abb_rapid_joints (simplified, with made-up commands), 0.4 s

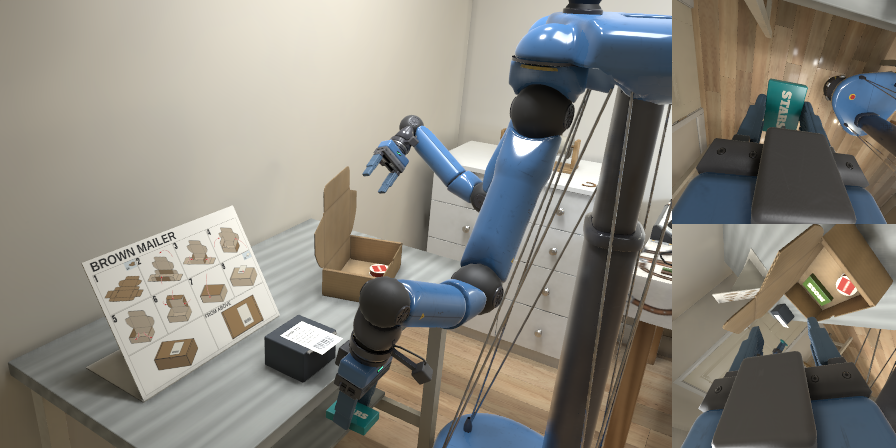R joints 21 13 114 61 -112 55, 506 -184 1052, 26 77 -58, -56 -37 -74, 64. L joints 69 25 89 13 -112 -78, 302 662 935, 20 -5 -98, -25 -97 0, 49. Torso joints 703. Base. Camera 80 1435 1590, 30 -88 -38, -94 -33 3
T_ROB_R: MoveAbsJ [20.8,12.9,113.7,61.1,-111.6,54.8], v10, fine, tool0;
T_ROB_R: g_MoveTo 64.5;
T_ROB_L: MoveAbsJ [68.9,25.2,89.2,12.9,-112.5,-78.2], v10, fine, tool0;
T_ROB_L: g_MoveTo 49.2;
Set_torso [703.0];
Set_base [0.0,0.0,0.0];

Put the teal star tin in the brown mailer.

T_ROB_R: MoveAbsJ [20.4,13.0,113.6,60.8,-111.4,54.9], v20, fine, tool0;
T_ROB_L: MoveAbsJ [68.7,25.6,88.3,12.8,-112.1,-78.2], v150, fine, tool0;
T_ROB_L: g_MoveTo 43.4;
Set_base [-15.2,-27.2,3.7];
